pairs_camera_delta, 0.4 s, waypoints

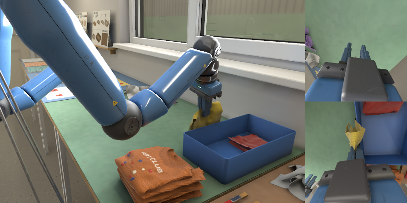R 173 34 815, 9 82 56, 55 43 -72, 6. L -248 29 1055, 29 84 47, -80 48 -37, 30. Base. Camera 1209, 0 -95 -32

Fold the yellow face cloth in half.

R: position x=+19 y=+20 z=-24 rotation rx=+0.2 ry=-1.2 rz=+2.7 grip=-2 | L: position x=+0 y=+0 z=+0 | base forward=+0 left=+0 turn_left=+0.0
